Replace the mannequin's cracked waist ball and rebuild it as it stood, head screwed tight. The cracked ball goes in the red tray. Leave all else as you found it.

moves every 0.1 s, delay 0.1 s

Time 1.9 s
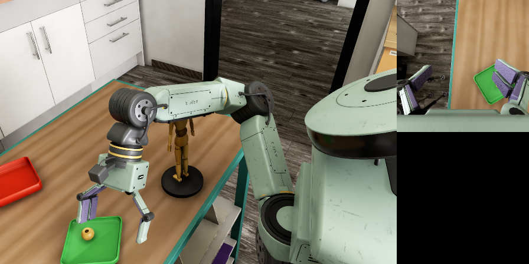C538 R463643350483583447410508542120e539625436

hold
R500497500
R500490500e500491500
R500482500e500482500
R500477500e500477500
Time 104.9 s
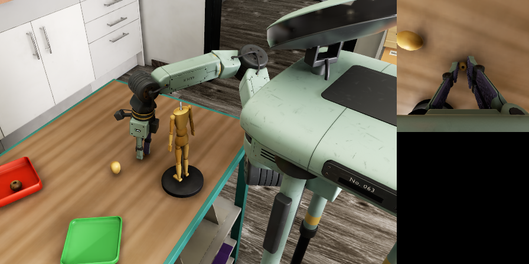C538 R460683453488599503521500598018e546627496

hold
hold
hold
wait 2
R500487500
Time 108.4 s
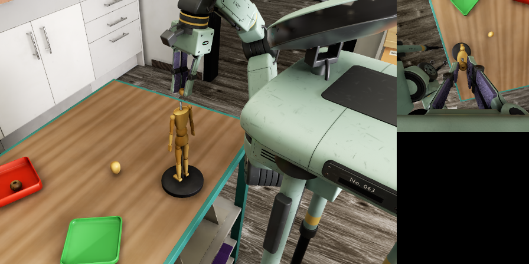C538 R495608425487599489426498567017e550604485

R497509497501500496500
R499507499500500498500
R500506500500500499500
R500505500
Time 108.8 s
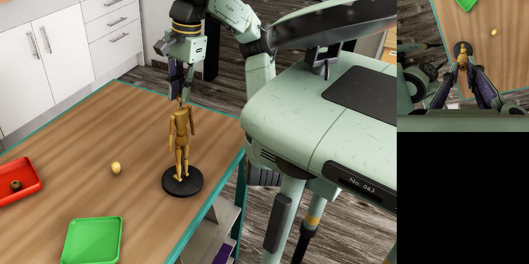C538 R494611425491599491426500567017e549604484

R500504500
hold
hold
hold
R500506500
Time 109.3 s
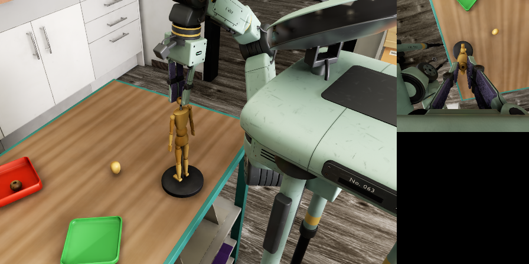C538 R494612425491599491426500567017e549604485

R500512500
R500511500
R500507500500500500514
R500504500
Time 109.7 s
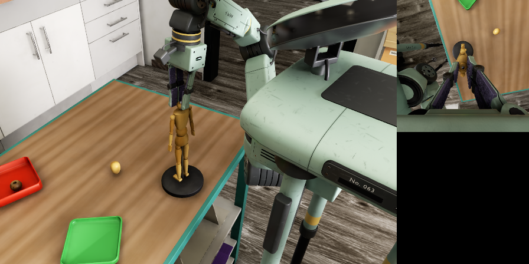C538 R494616424491599491426500567018e549607486

hold
hold
hold
hold
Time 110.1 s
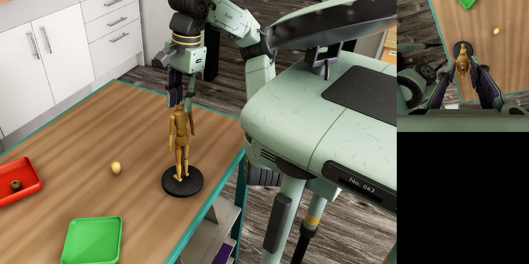C538 R494617425491599491426500567032e549607486

R501489501499500503500
R501478502499501505518
R496478499499502505500
R486488495499505504500
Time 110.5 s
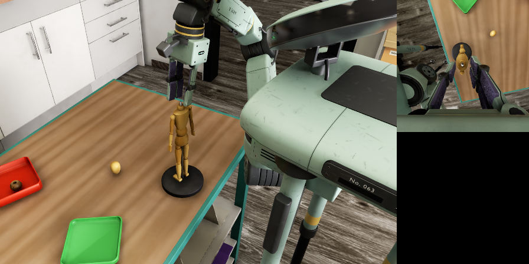C538 R494610425486598489427497568035e550605485

R471502490499509504500
R460514487499513503500
R457525490499515502500e484495496
R460533496499515503500e474511506
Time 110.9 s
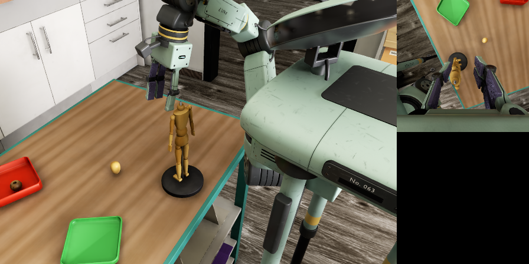C538 R479614420480598491440495580050e545601482

R465540503498515503500e470527516
R470544508498515503500e481528516
R474546512498514503500e494523514
R477546513498514504500e492530516
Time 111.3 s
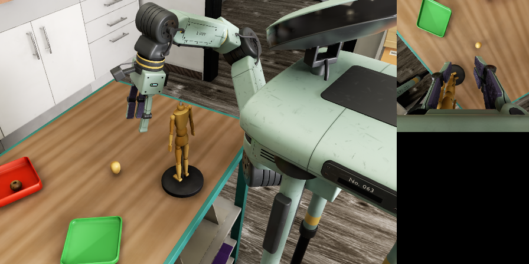C538 R466632423475597494459495591050e537611488

R477548514498514503500e493530515
R477548514498513503500e498523511
R478546514498513503500
R478546513498513504500
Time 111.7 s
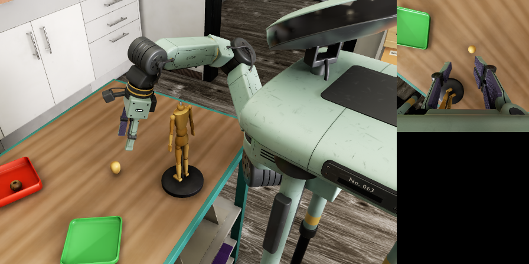C538 R456653429470595496478497598050e535621493

R480542512498512503500
R483535510497510503500
R488526508498508502500
R493516505499505501500
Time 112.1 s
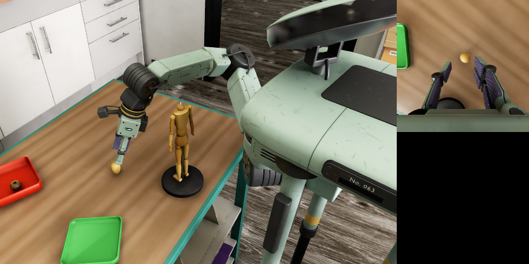C538 R449667433467594498492500600050e535625494

R496507502500502501500
R499503501
hold
hold
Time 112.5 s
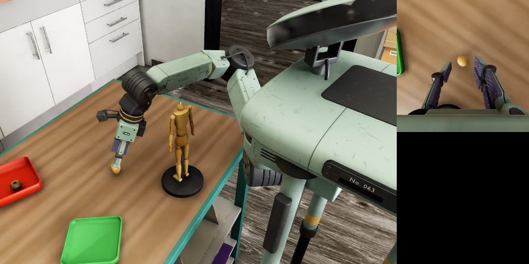C538 R447670434466594498495500600050e534627495

hold
R497510500500500500490
R493519500
R492523500
R493520500
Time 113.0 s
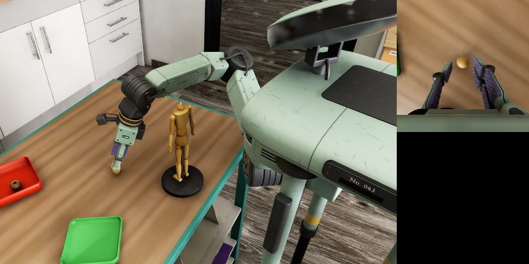C538 R445675434466594498495500600040e533629495

R495515500
R497509500
R498504500
hold
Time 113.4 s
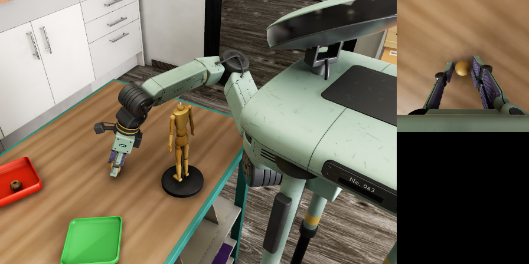C538 R443681434466594498495500600040e531631496

hold
R501500500500500500479
hold
R500500500
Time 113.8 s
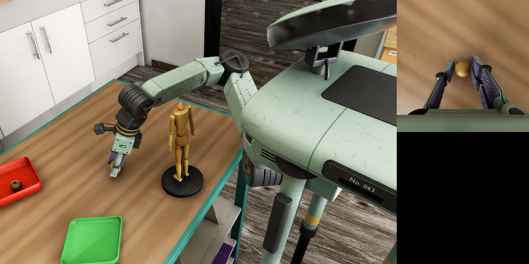C538 R443681434466594498495500600032e531631496

hold
hold
hold
hold
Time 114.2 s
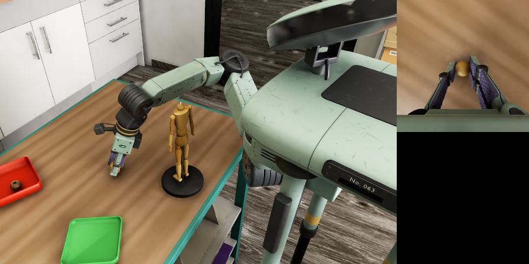C538 R443681434466594498495500600028e531631496

hold
R501487500
R502472500
R509459500e507487497
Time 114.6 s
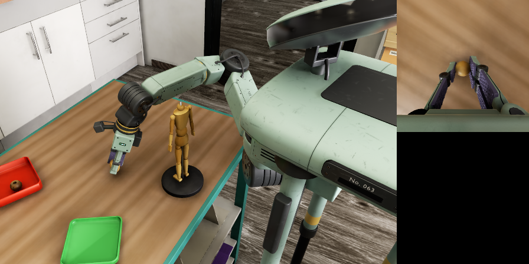C538 R444678434466594498495500600028e531630495

R516454500
R523453500
R529453500
R531455500
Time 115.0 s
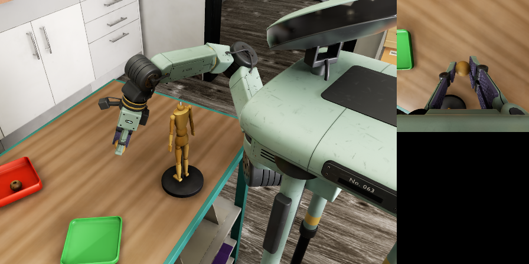C538 R452658434465594498495500600028e537623494

R530456500
R530455500
R530456500
R530456500e513488495
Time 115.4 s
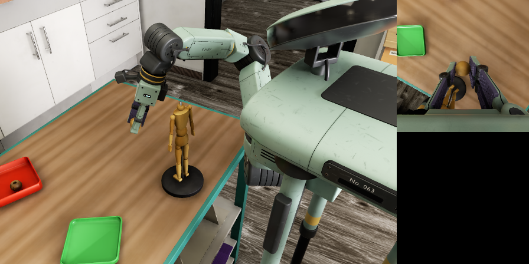C538 R466636434465594498495500600028e548616492

R531455500e512488494
R532456499
R533457496
R536461491
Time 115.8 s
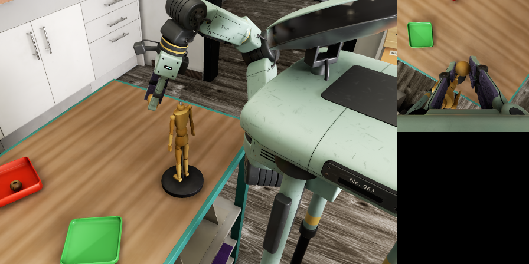C538 R478619434465594498495500600028e552612489

R538466487
R538473484
R533481484
R524488487
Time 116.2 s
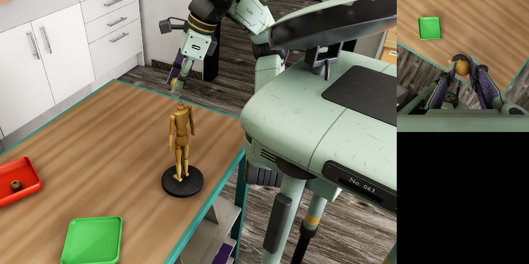C538 R494605428465594499495500600028e558605485

R514494491
R507497496
hold
R500500500
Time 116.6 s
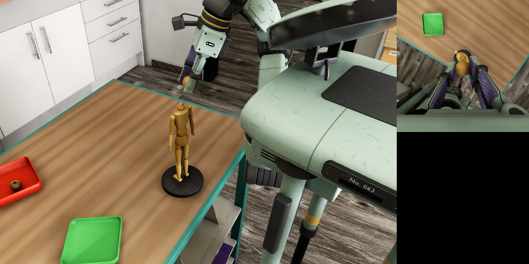C538 R500603425466594498495500600028e561603483

hold
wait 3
R493506500
R487512499
R487514499
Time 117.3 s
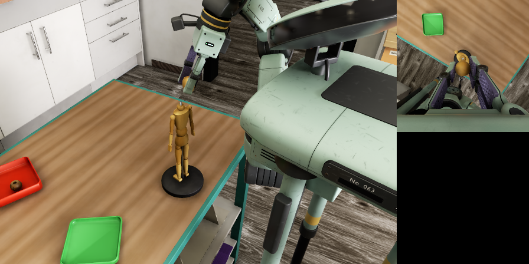C538 R498605425466594498495500600028e560603483

R491513500
R496511500
R499509500
R500507500
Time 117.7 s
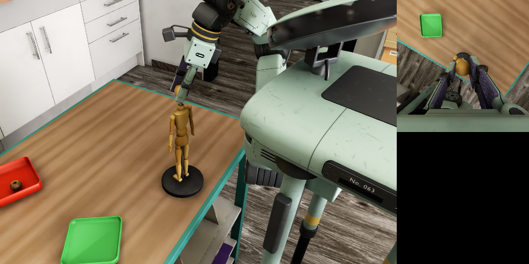C538 R495610424466594498495500600028e559605484

R500505500
R500503500
hold
hold
R500501499500504500500
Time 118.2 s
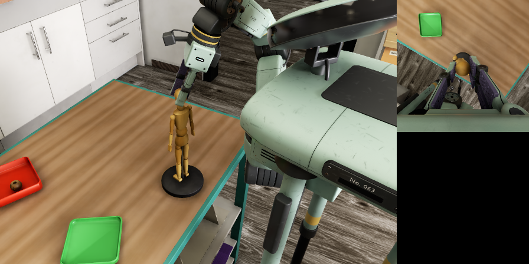C538 R495611424466594499495500600028e560606485

R500501499500509500500e504495496
R500501499500513500500
R500501499500516500500
R500501499500517500500e509489490
